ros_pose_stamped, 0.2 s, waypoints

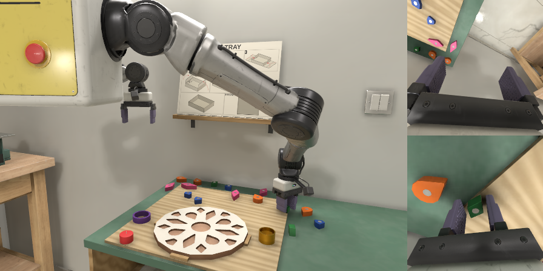R 360 -622 878, 0 0 -100, -57 82 0, 37. L 442 -76 1166, 0 0 -100, 0 100 0, 94. Base. Camera -552 -378 1290, 98 6 -18, 6 -100 1
right_pose: {position: {x: 0.3602, y: -0.6224, z: 0.8783}, orientation: {x: -0.298, y: 0.954, z: 0.001, w: 0.000}}
right_gripper: {position: 0.0370}
left_pose: {position: {x: 0.4423, y: -0.0758, z: 1.1659}, orientation: {x: 0.000, y: -1.000, z: 0.000, w: 0.000}}
left_gripper: {position: 0.0940}
base: {forward: 0.0000, left: 0.0000, turn_left: 0.000}

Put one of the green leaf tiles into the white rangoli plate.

right_pose: {position: {x: 0.3602, y: -0.6223, z: 0.8785}, orientation: {x: -0.298, y: 0.955, z: 0.001, w: 0.000}}
right_gripper: {position: 0.0000}
